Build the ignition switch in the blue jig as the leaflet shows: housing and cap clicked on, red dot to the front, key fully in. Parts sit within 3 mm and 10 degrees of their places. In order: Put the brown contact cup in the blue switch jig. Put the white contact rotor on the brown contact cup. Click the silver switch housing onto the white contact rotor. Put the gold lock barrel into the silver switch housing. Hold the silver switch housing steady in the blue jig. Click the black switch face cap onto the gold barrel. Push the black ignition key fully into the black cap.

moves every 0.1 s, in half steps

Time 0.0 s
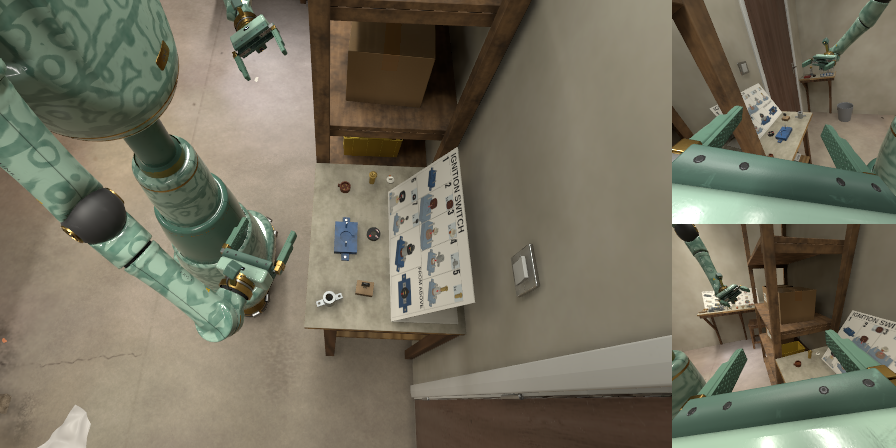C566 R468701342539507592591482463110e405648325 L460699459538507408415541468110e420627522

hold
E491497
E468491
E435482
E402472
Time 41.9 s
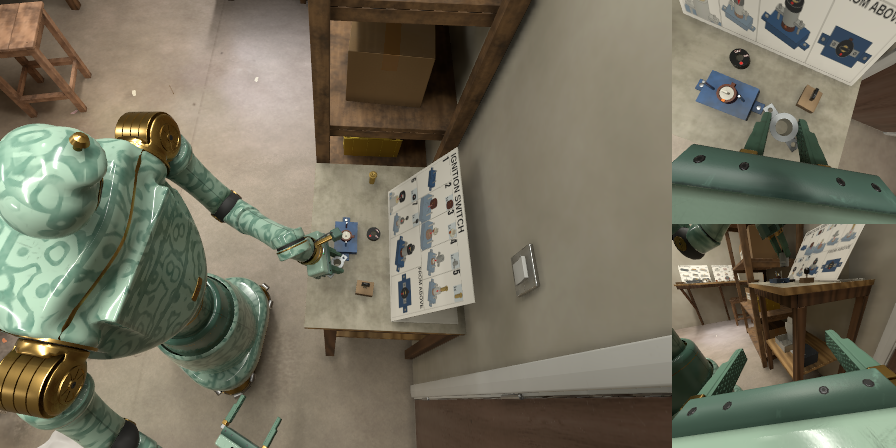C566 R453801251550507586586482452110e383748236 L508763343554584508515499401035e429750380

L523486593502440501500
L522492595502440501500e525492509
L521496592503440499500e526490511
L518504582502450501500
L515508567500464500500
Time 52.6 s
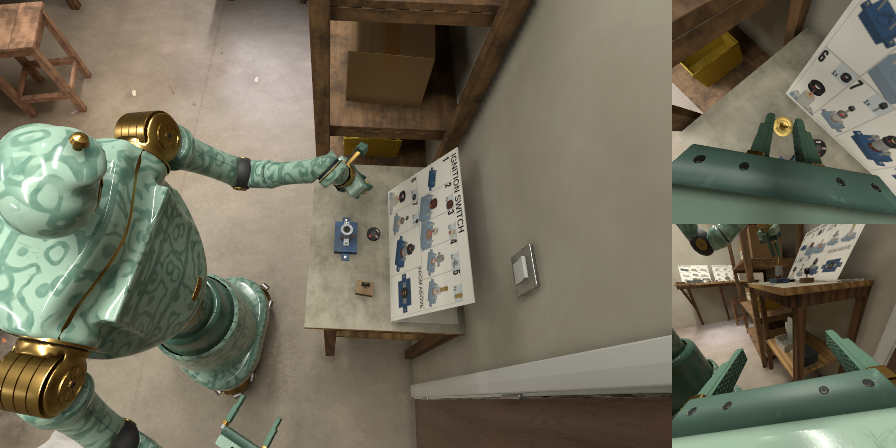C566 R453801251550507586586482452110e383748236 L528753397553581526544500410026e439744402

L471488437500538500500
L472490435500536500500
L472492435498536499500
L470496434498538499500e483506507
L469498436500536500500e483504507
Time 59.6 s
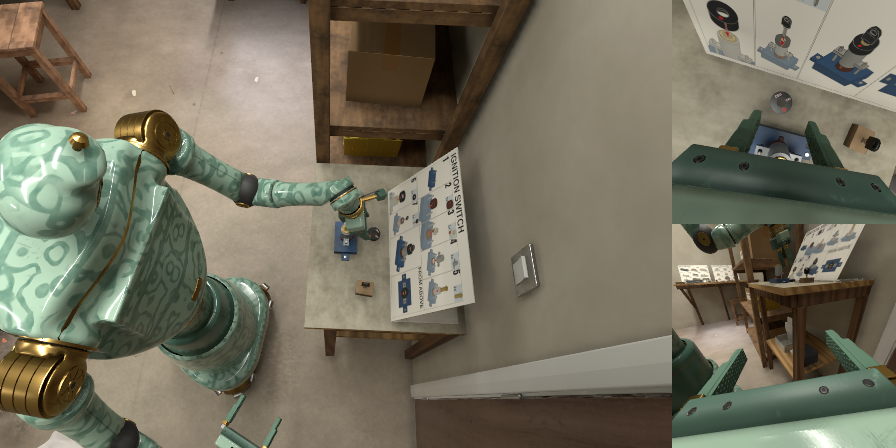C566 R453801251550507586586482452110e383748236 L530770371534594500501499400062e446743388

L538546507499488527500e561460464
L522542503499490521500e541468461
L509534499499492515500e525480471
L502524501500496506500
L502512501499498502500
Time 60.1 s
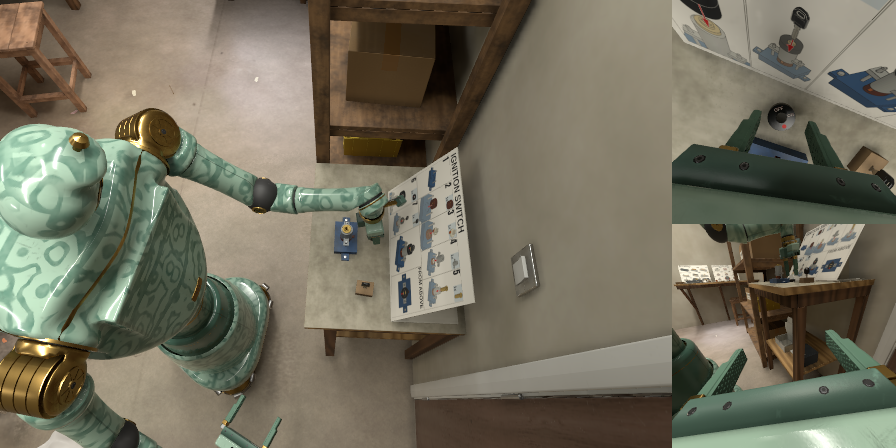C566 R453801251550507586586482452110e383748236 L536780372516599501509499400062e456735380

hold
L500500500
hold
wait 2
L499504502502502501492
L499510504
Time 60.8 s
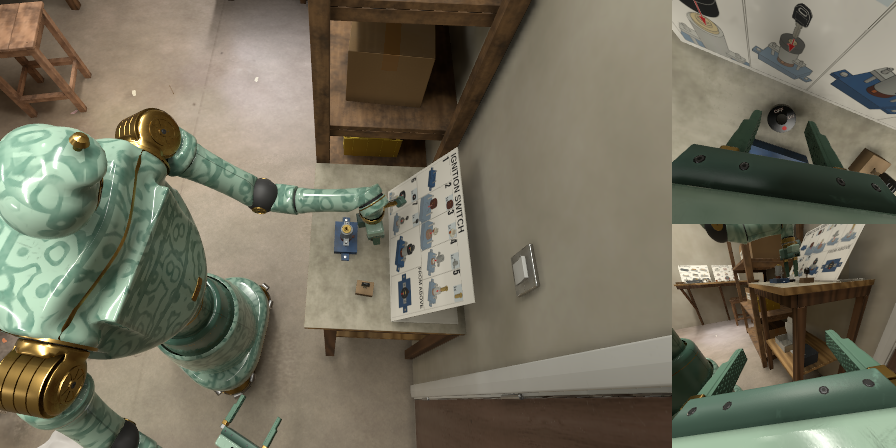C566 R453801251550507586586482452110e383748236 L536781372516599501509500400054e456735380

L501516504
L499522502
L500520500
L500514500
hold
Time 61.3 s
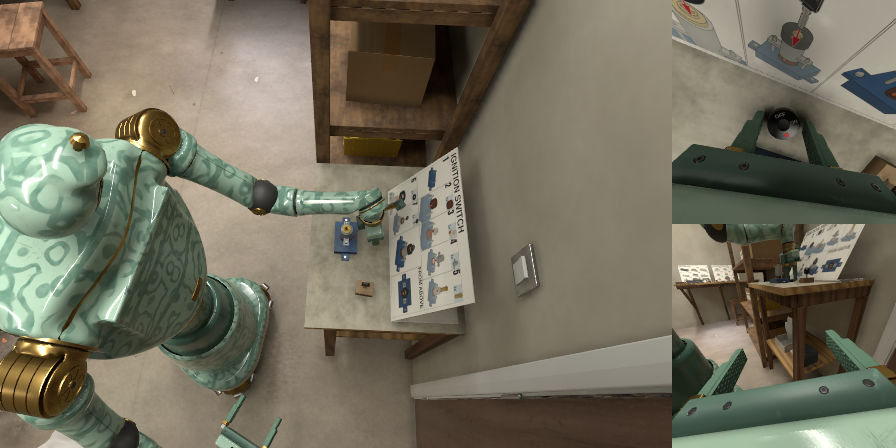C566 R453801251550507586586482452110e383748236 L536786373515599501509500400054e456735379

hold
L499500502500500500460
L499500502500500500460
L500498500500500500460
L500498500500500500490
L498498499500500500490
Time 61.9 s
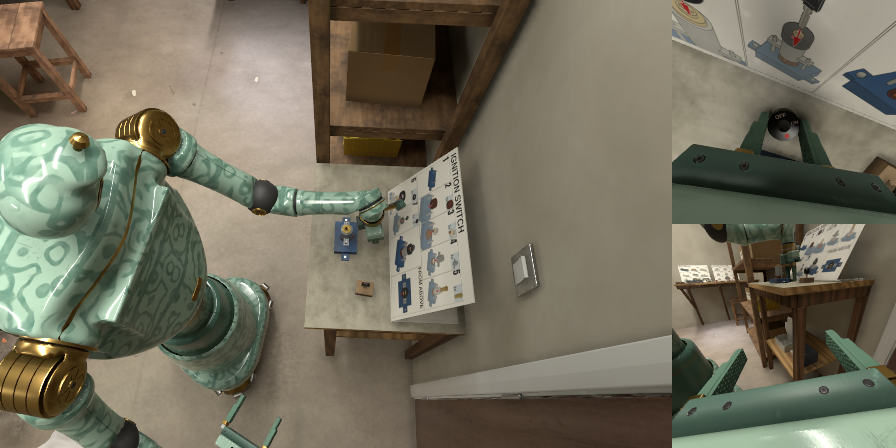C566 R453801251550507586586482452110e383748236 L536786373515599501509500400041e456735379

L497500501500500500490
hold
L500500500
hold
L500498500
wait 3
L500492500
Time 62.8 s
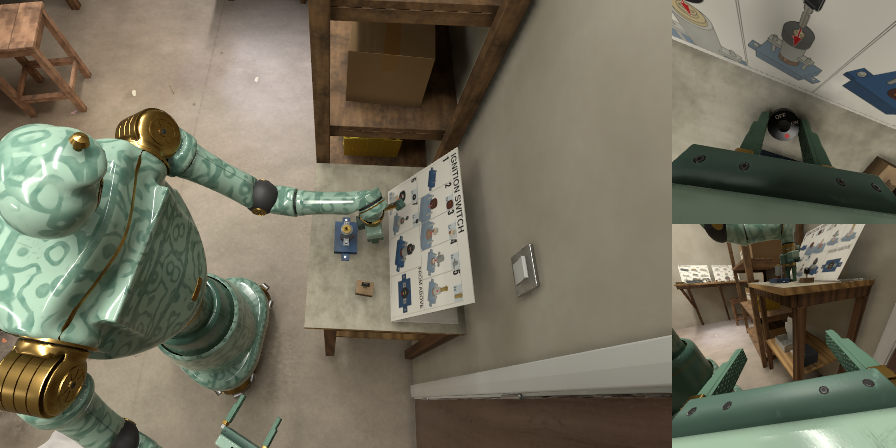C566 R453801251550507586586482452110e383748236 L536786373515599501509500400041e456735379

L498482499500502500500
L496464501500512500500
L490448499500522500500
L484436497500528500500e497502522
L476434496500532500500e495502526
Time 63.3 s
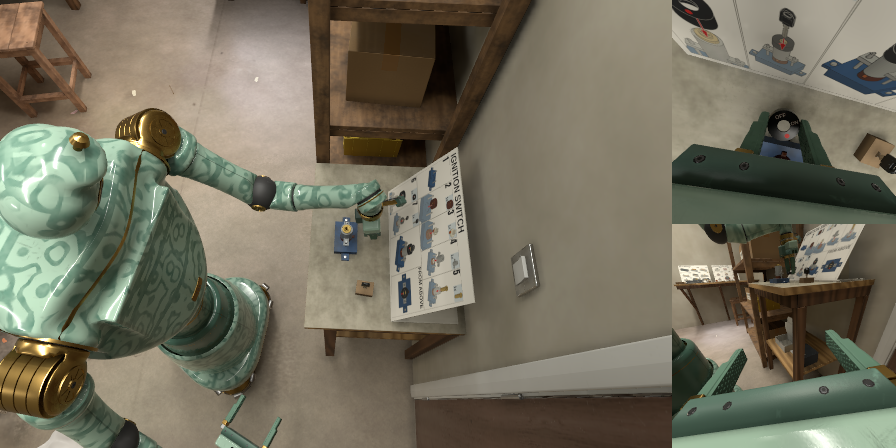C566 R453801251550507586586482452110e383748236 L534775372516599500495501400041e455736383

L470436496500534500500
L464438494499534502500
L458442492497534501500
L452448492497534501500
L442466490499534502500
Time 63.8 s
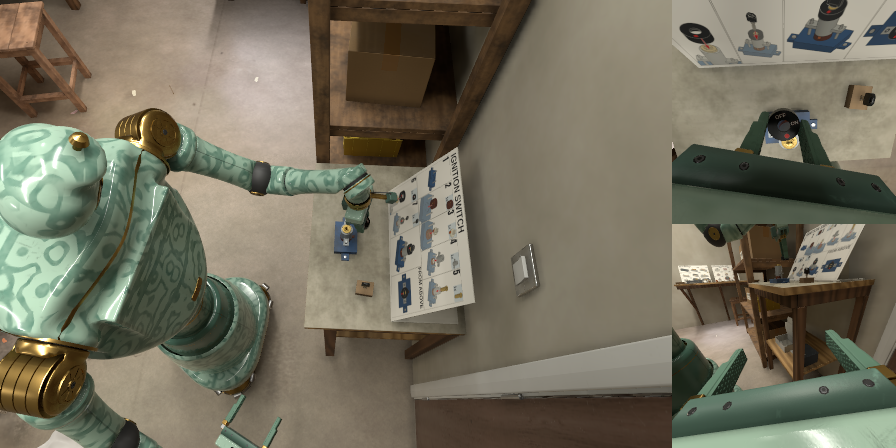C566 R453801251550507586586482452110e383748236 L524759370516599495464501407041e454736395

L440486490499534502500
L456512491499528502500
L476530496499520502500
L490530499499510502500
L498520499
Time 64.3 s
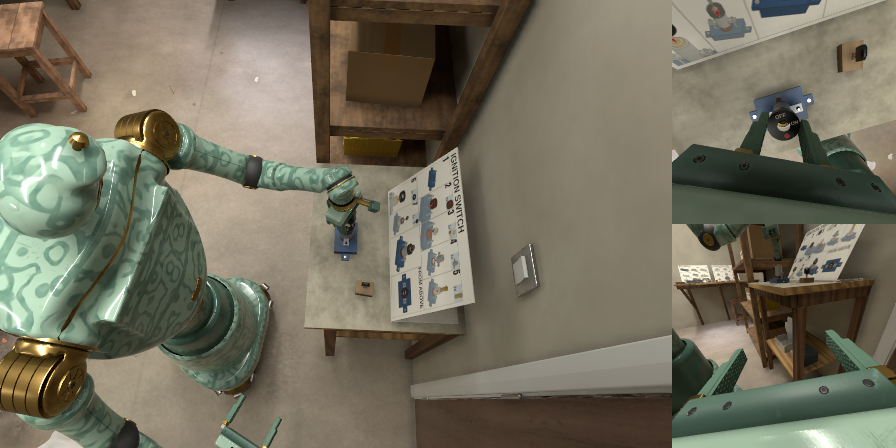C566 R453801251550507586586482452110e383748236 L514762368513599491444500417041e448739400

L500512500
L500508500
hold
hold
hold
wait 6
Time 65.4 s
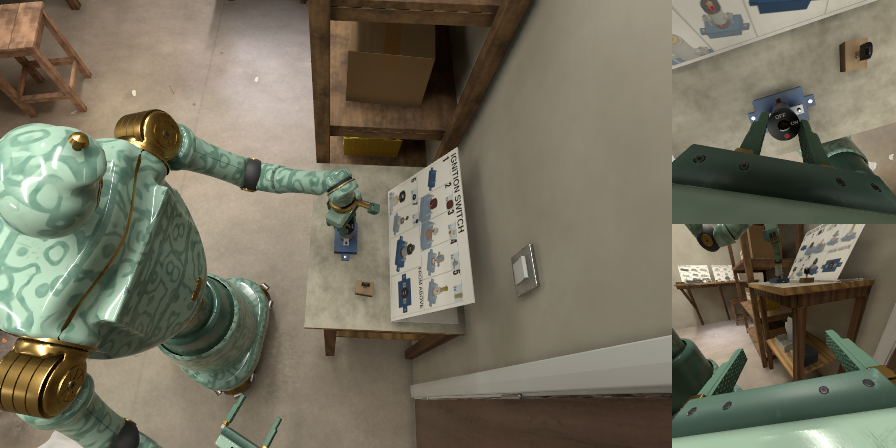C566 R453801251550507586586482452110e383748236 L514764368513599491444500417041e447740399

L497502501
L497504501
L499504502
L499504502
L499506502
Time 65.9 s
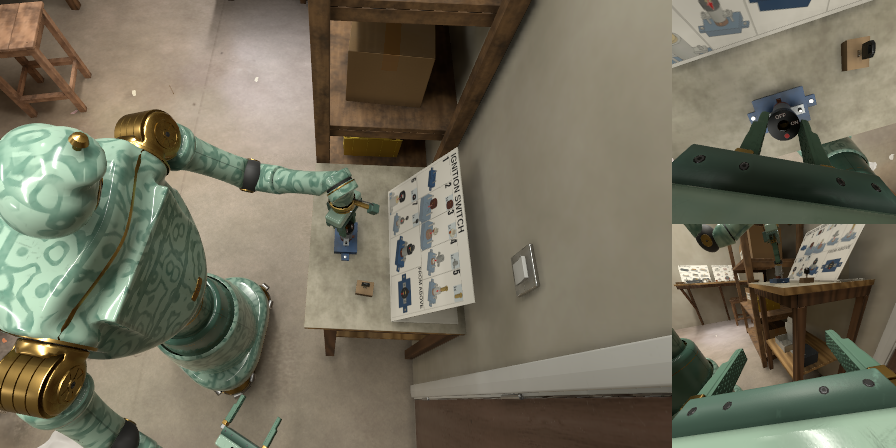C566 R453801251550507586586482452110e383748236 L514765369513599491444500417041e446741399

L497508501
L497510501
L500510500
L500508500
L500508500
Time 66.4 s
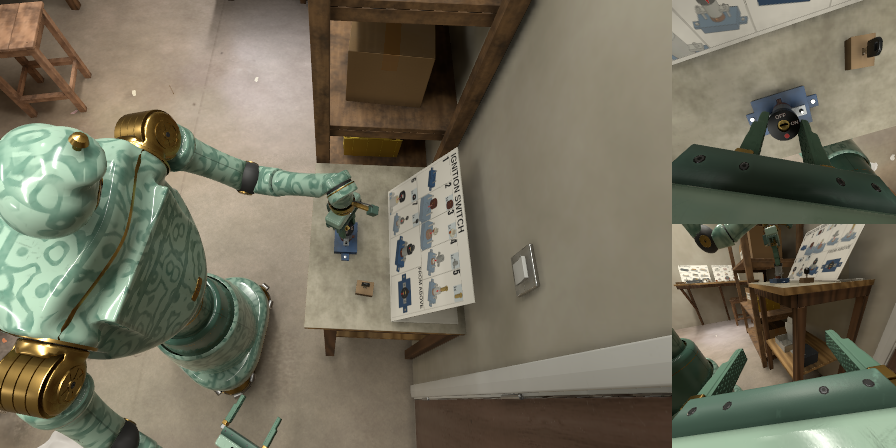C566 R453801251550507586586482452110e383748236 L514768369513599491444500417041e445742398

L500508500
L497510501
L497514501
L497516501
L497520501
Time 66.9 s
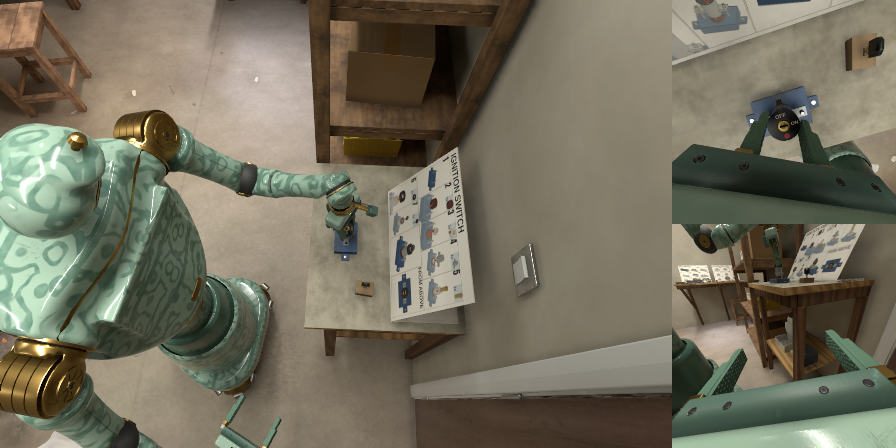C566 R453801251550507586586482452110e383748236 L514769369514599491444500417041e444742397

L497524501e488512479
L497526501e489512477
L500500500e503496510
Le505492517
L502498501500500500500
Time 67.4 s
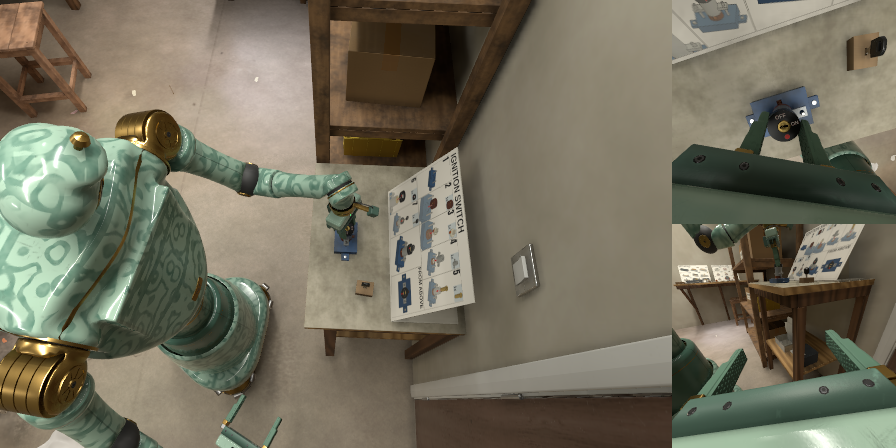C566 R453801251550507586586482452110e383748236 L514769369513599491444500417041e444742396

hold
hold
hold
L497498501500500500510
L497498501500500500508
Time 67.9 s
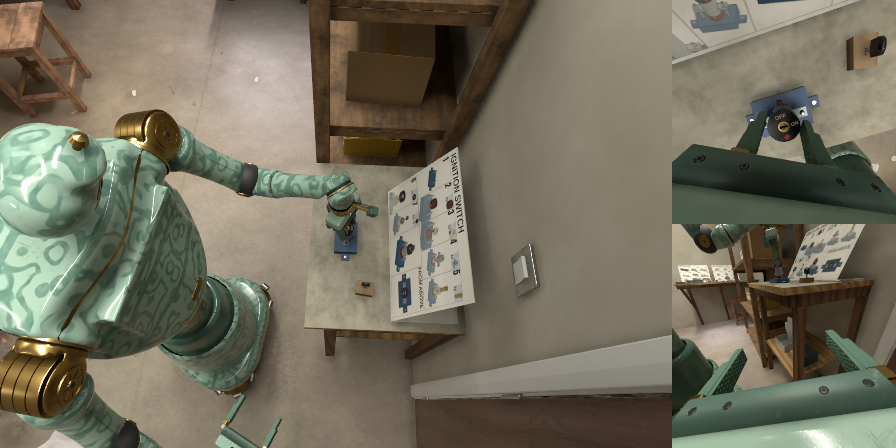C566 R453801251550507586586482452110e383748236 L514769369514599491444500417051e444742396

hold
hold
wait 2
L498492499
L498486499
L503476492500498500500
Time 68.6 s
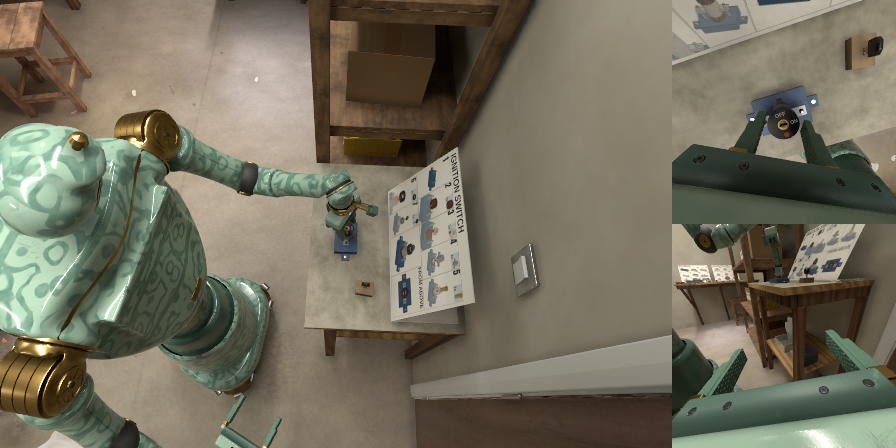C566 R453801251550507586586482452110e383748236 L514768369514599491444500417049e444742397

L507472479498496499496
L514476454494488492500
L521486429492480487495
L524492417491476484500
L528496414493474483500
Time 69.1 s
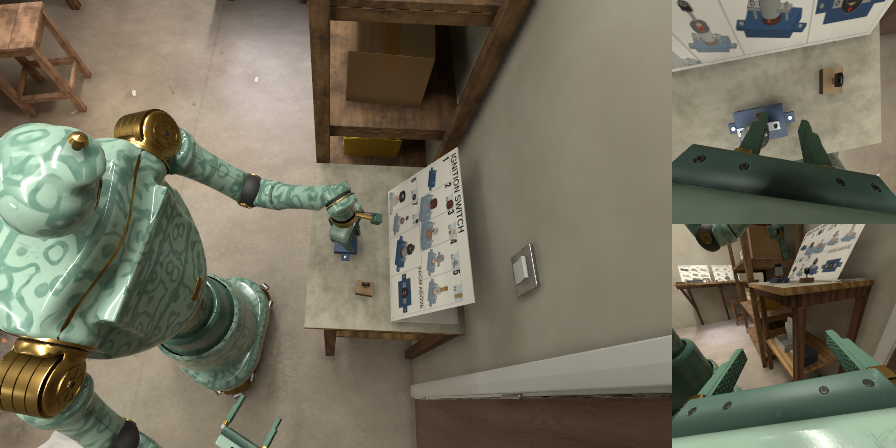C566 R453801251550507586586482452110e383748236 L518763355523597488456500410043e446742385

L528502414493474483500
L527506416494474481500e478500410
L526512420494476481500e475498419
L524516426496478482497
L517518445498482487500
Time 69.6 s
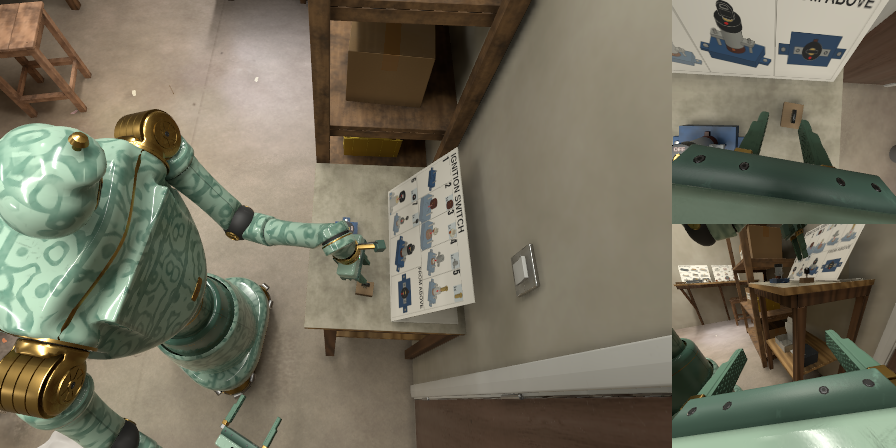C566 R453801251550507586586482452110e383748236 L526765333540591491478500402041e441742362

L510518465499490491500e489498482
L505516485e498502506
L501510496499498497500e500504513
L500504500
hold
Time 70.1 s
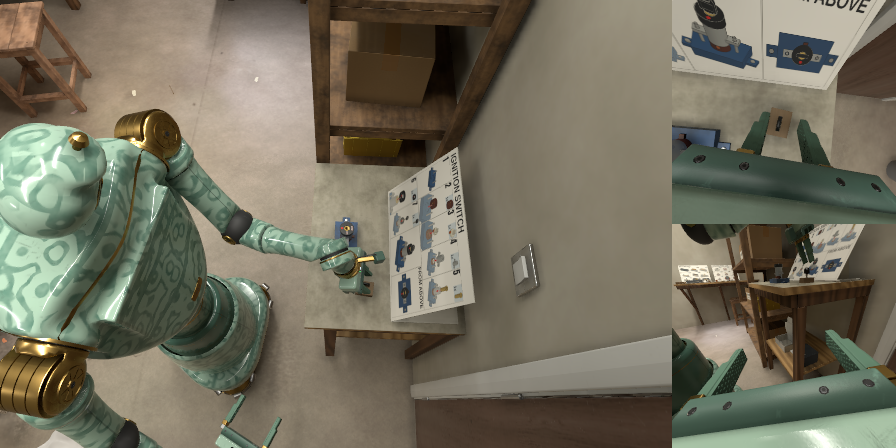C566 R453801251550507586586482452110e383748236 L528769328544589492483500401040e440742360

hold
hold
hold
L500506500501504498480
L501514503501506498500
L501524503
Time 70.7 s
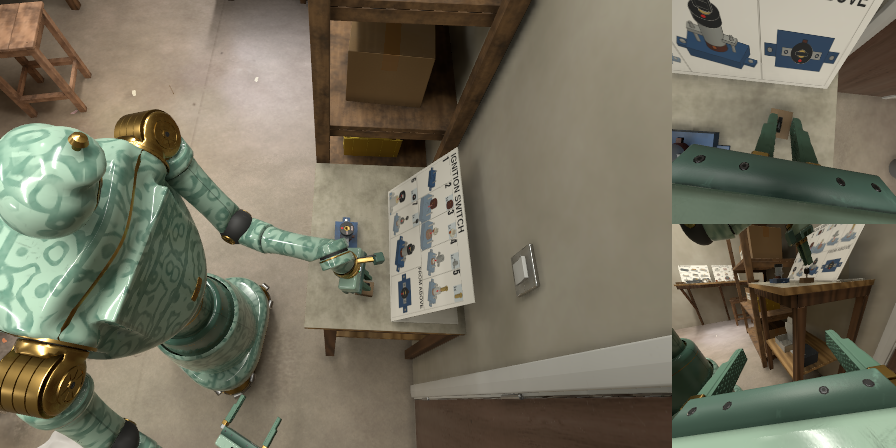C566 R453801251550507586586482452110e383748236 L528771328545589491481500402020e440742361

L501532503
L499528502
L499518502
L500510500
hold
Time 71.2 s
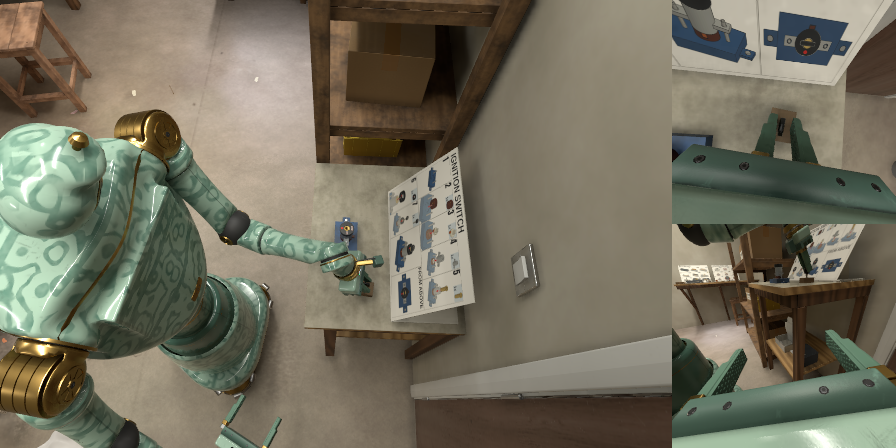C566 R453801251550507586586482452110e383748236 L528776328545589491481500402020e438743360

hold
L499498502500500500481
hold
hold
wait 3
L500492500
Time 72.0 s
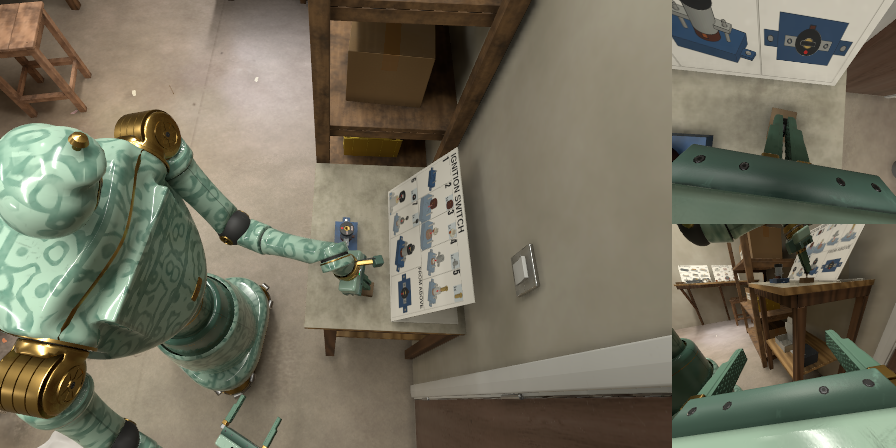C566 R453801251550507586586482452110e383748236 L528776329545589491481500402006e438743360

L500482500
L500468500500498500500
L499458504500494500500
L496450511500474500500
L495448521500454500500e520490503
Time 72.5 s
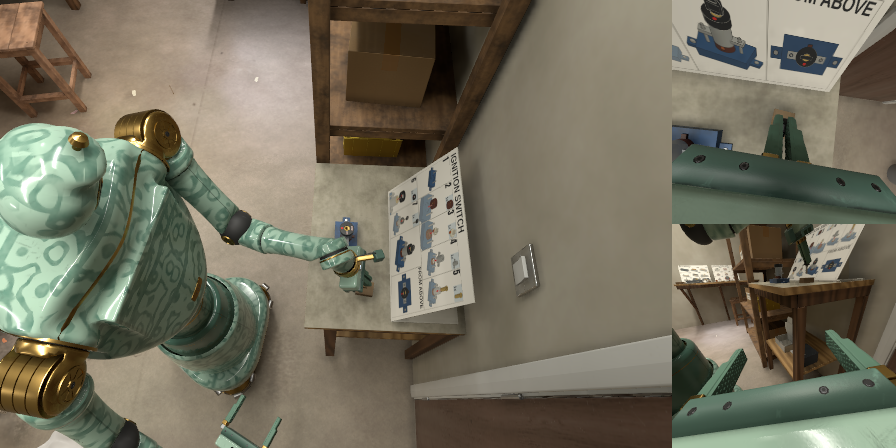C566 R453801251550507586586482452110e383748236 L528767330546589495489500401006e440742359

L493452532502444501500e527490514
L490458541501442503500e523490506
L486464546499442502500e516490497
L485468548500442500500e514490496
L484474552502440501500e514490496
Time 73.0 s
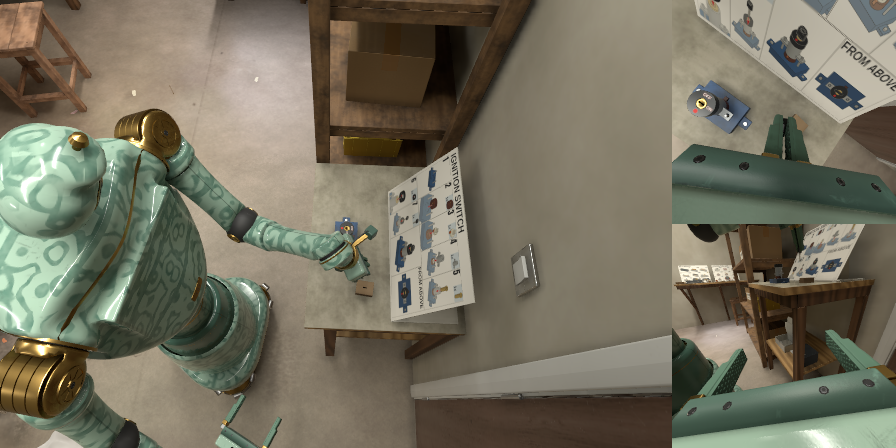C566 R453801251550507586586482452110e383748236 L525756340542589518540499408006e444739361

L483480555502440501500
L481482555502440501500e504490482
L478486556501440503500e501488473
L477490553501442503500
L477492555502442501500
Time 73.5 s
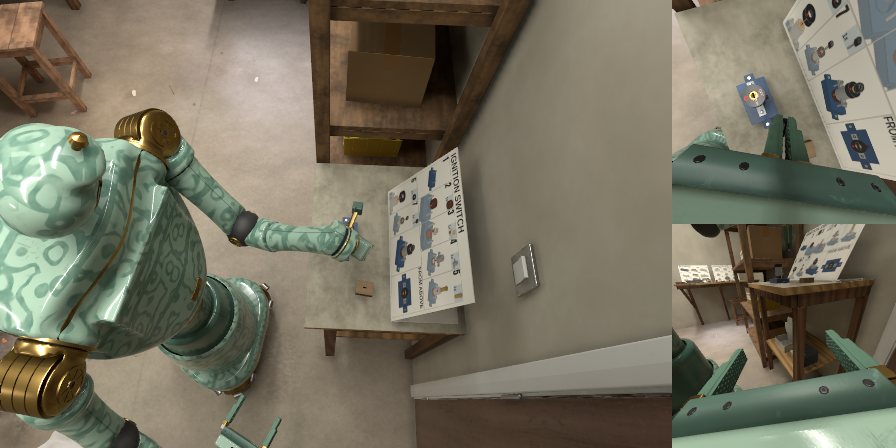C566 R453801251550507586586482452110e383748236 L520752355526589537582499443006e446737356

L477494555502440501500
L477496553501442503500e510486484
L478502552501450503500
L482506547502458501500
L488512530502474501500
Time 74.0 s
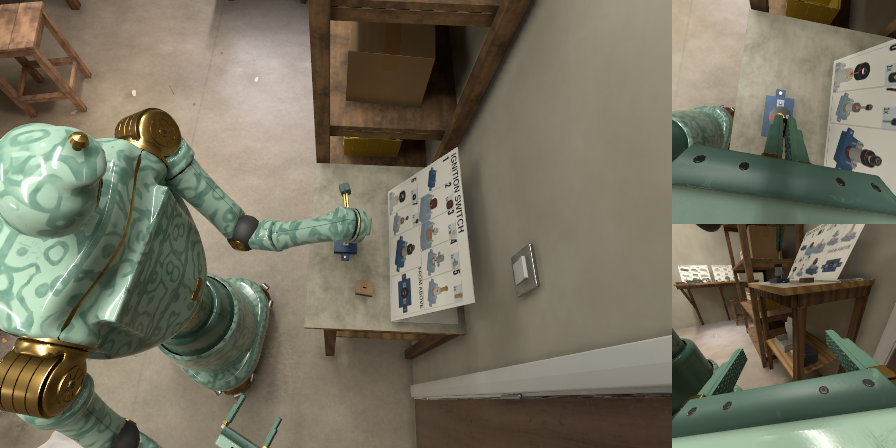C566 R453801251550507586586482452110e383748236 L515752369505589545599500489006e447734353

L494514513
L496512505
L499508502
Le497500497
hold
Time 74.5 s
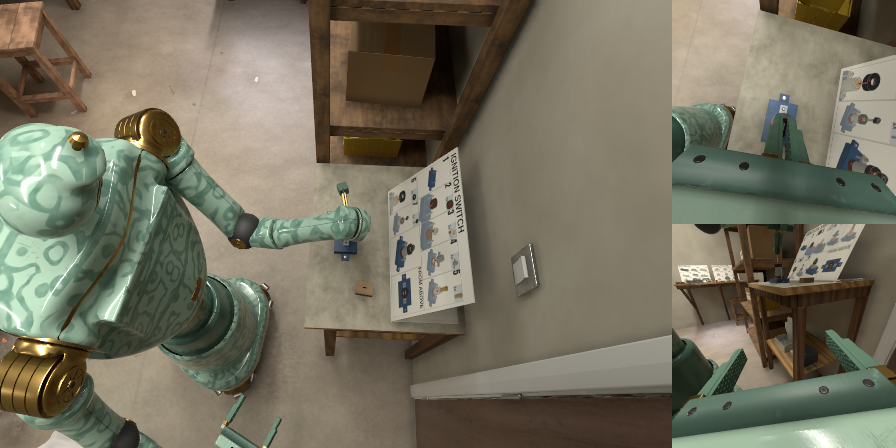C566 R453801251550507586586482452110e383748236 L514755371503589546600500493006e447735354

hold
hold
hold
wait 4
L500502500
L504504501500502500500e500500500
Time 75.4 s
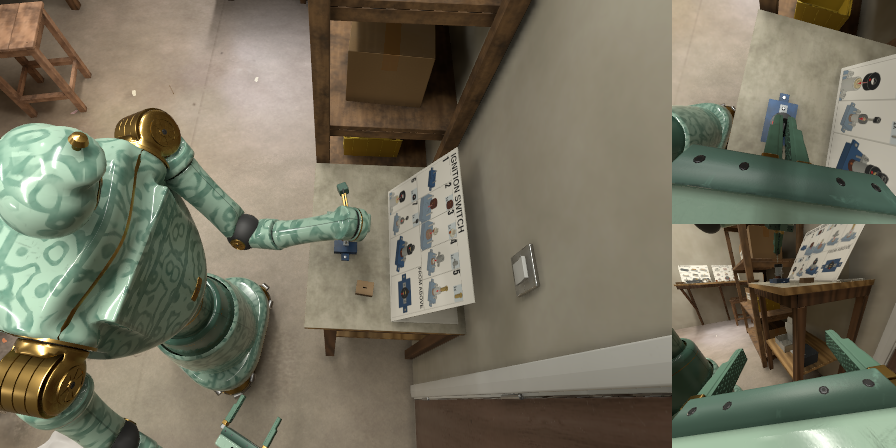C566 R453801251550507586586482452110e383748236 L514755371503589546600500492006e446735354

L504504501e499500497
L502502501
L500504500
L499506502
L499510502e496504501
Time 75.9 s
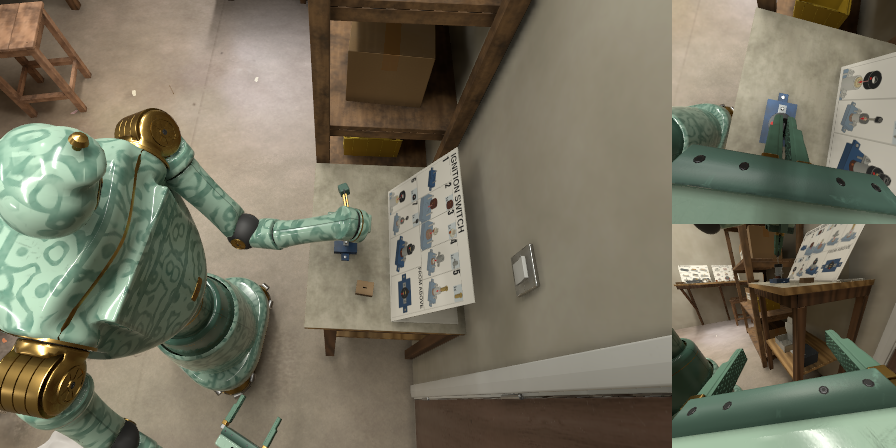C566 R453801251550507586586482452110e383748236 L515756371504589546600500492006e446735354

L500510500
L499510497
L498510499
L499510502
L499510502
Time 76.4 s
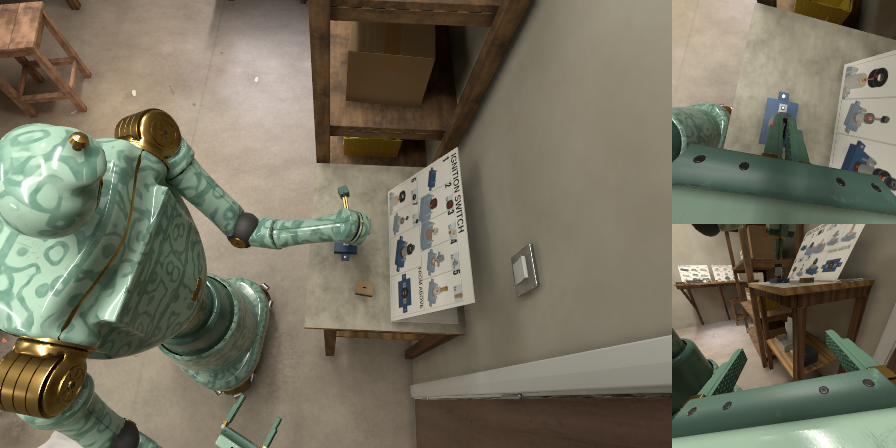C566 R453801251550507586586482452110e383748236 L515760371503589546600500492006e446737356

L499510502
L500510500
L500510500
L500510500
L500510500498500499500
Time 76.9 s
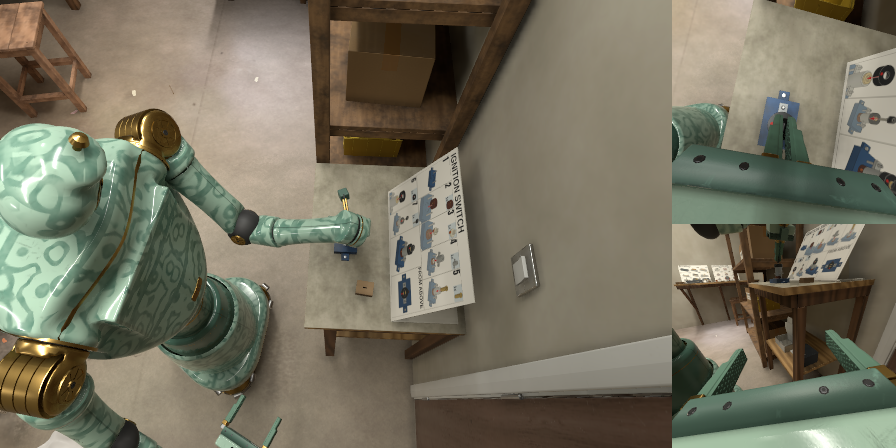C566 R453801251550507586586482452110e383748236 L515763371504589546600500492006e446738358

L499510502
L498508499
hold
hold
hold
L499500502500500500510
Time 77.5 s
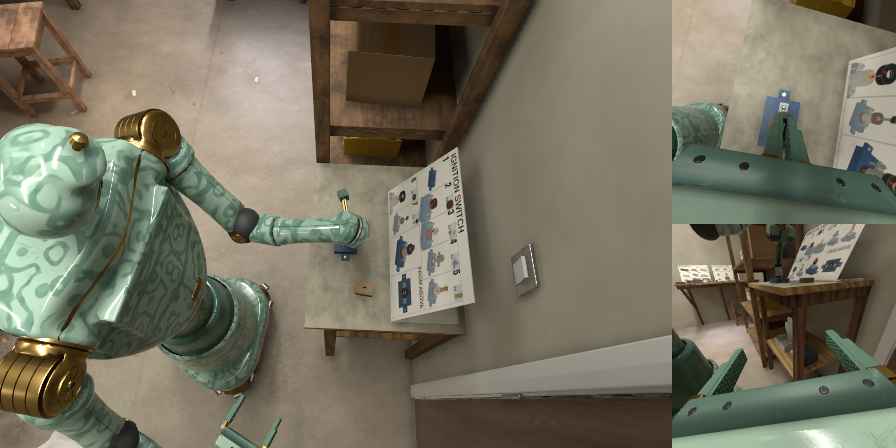C566 R453801251550507586586482452110e383748236 L514764371504589545600500492006e445739360

L500500500500500500508
hold
hold
hold
hold
L499492502
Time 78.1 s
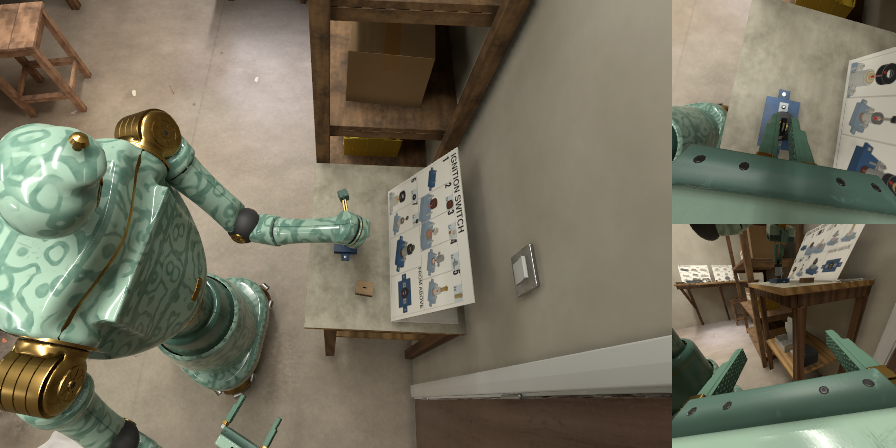C566 R453801251550507586586482452110e383748236 L515764371504589545600500492014e446739360

L499484502
L500470500
L500460500500504500511
L499454508503518499500e497494484
L497456516504530499513e490506503
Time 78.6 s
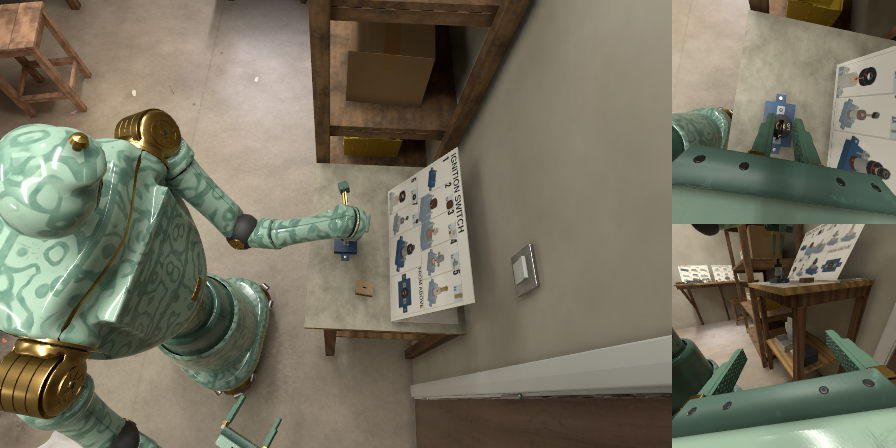C566 R453801251550507586586482452110e383748236 L515754372508589545598500483035e445736355

L496462524504534499500e488512511
L496468530504536499511
L495474534504536499500
L494478536504536499511
L493482538503536499500
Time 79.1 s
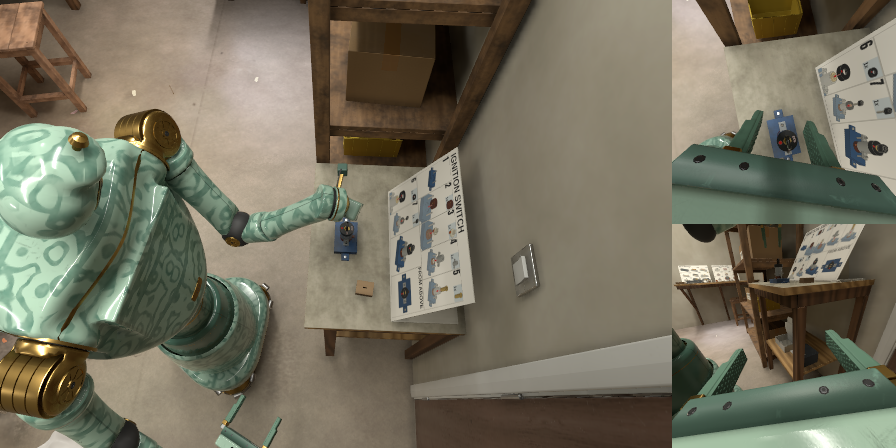C566 R453801251550507586586482452110e383748236 L513747380525587543587500450057e441740358

L493486540503534497503
L492490542503534497500
L492492542503536499500
L493496540503536497500
L493498540501536496500
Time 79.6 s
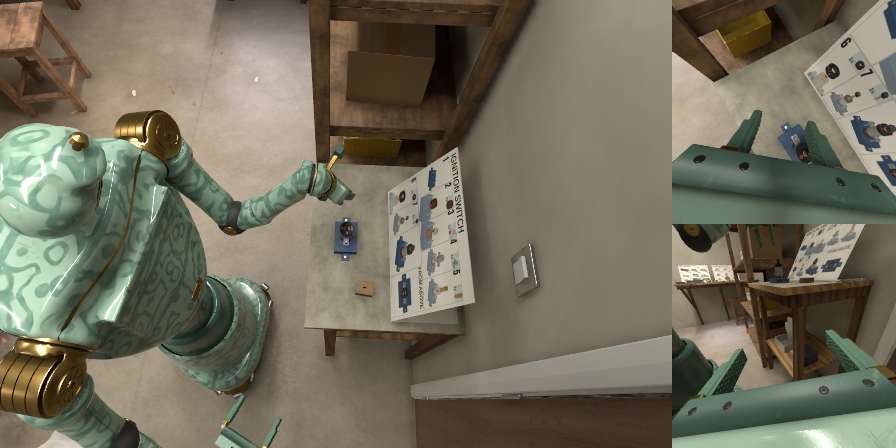C566 R453801251550507586586482452110e383748236 L511745391540585534565500424060e436746369

L491502539501532496500
L491504537501528496500
L493506525501518498500
L496506511500508500500
L499506504
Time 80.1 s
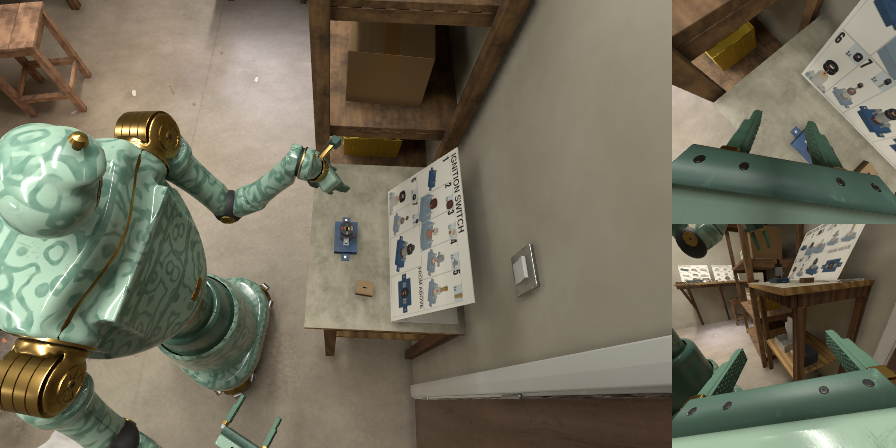C566 R453801251550507586586482452110e383748236 L510746398547584527550500413060e431749379

L499502502
hold
hold
hold
hold
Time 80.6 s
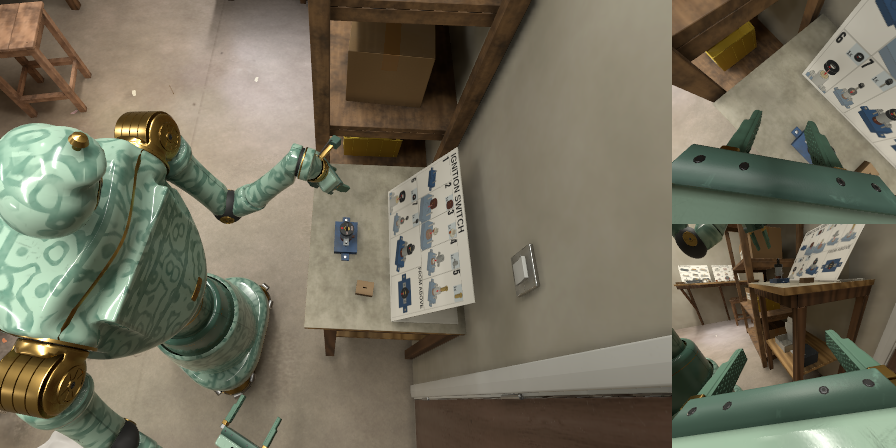C566 R453801251550507586586482452110e383748236 L510746398547584527550500413060e431749379

hold
hold
hold
hold
hold
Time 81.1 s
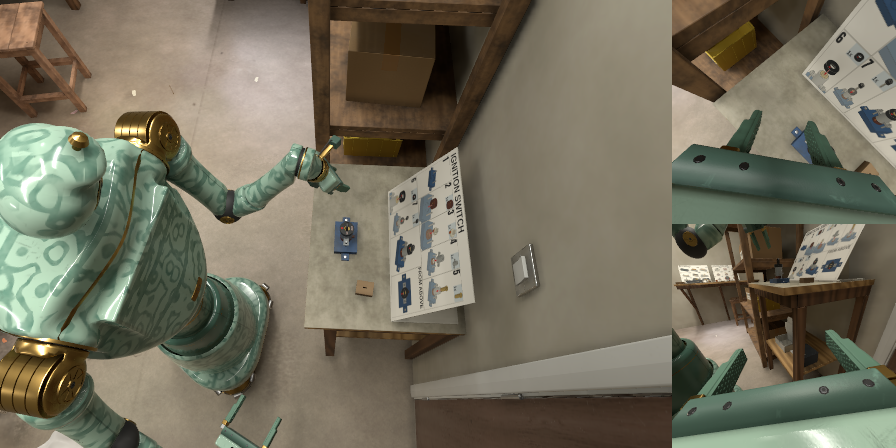C566 R453801251550507586586482452110e383748236 L510746398547584527550500413060e431749379

done
